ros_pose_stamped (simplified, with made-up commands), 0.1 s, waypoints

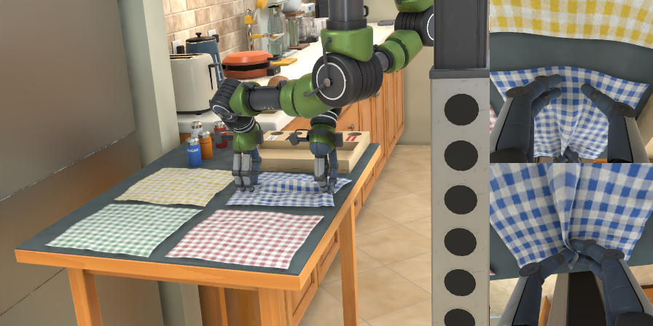R 187 13 15, 0 0 -100, -4 -100 0, 0, tips 0 -3 141, 12 7 144, -12 8 143. L 378 5 17, 1 0 -100, -4 -100 0, 29, tips 0 24 146, 12 -23 147, -12 -22 147. Base. Camera -188 1393 525, 37 -88 -29, -93 -36 -9
right_pose: {position: {x: 0.1874, y: 0.0133, z: 0.0154}, orientation: {x: -1.000, y: 0.022, z: -0.001, w: 0.001}}
right_gripper: {position: 0.0000}
right_thumb: {thumb_x: 0.0000, thumb_y: -0.0028, thumb_z: 0.1409}
right_index: {index_x: 0.0115, index_y: 0.0066, index_z: 0.1441}
right_middle: {middle_x: -0.0115, middle_y: 0.0079, middle_z: 0.1432}
left_pose: {position: {x: 0.3782, y: 0.0051, z: 0.0173}, orientation: {x: -1.000, y: 0.022, z: -0.003, w: 0.000}}
left_gripper: {position: 0.0293}
left_thumb: {thumb_x: 0.0000, thumb_y: 0.0237, thumb_z: 0.1459}
left_index: {index_x: 0.0115, index_y: -0.0230, index_z: 0.1469}
left_middle: {middle_x: -0.0115, middle_y: -0.0223, middle_z: 0.1467}
base: {forward: 0.0000, left: 0.0000, turn_left: 0.000}

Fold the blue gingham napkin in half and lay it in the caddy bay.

right_pose: {position: {x: 0.1876, y: 0.0135, z: 0.0153}, orientation: {x: -1.000, y: 0.022, z: -0.001, w: 0.001}}
right_thumb: {thumb_x: 0.0000, thumb_y: 0.0192, thumb_z: 0.1258}
right_index: {index_x: 0.0115, index_y: -0.0138, index_z: 0.1334}
right_middle: {middle_x: -0.0115, middle_y: -0.0094, middle_z: 0.1346}
left_pose: {position: {x: 0.3778, y: 0.0062, z: 0.0136}, orientation: {x: -1.000, y: 0.022, z: -0.002, w: 0.001}}
left_gripper: {position: 0.0295}
left_thumb: {thumb_x: 0.0000, thumb_y: 0.0229, thumb_z: 0.1458}
left_index: {index_x: 0.0115, index_y: -0.0248, index_z: 0.1470}
left_middle: {middle_x: -0.0115, middle_y: -0.0244, middle_z: 0.1470}
base: {forward: -0.0001, left: 0.0001, turn_left: 0.000}
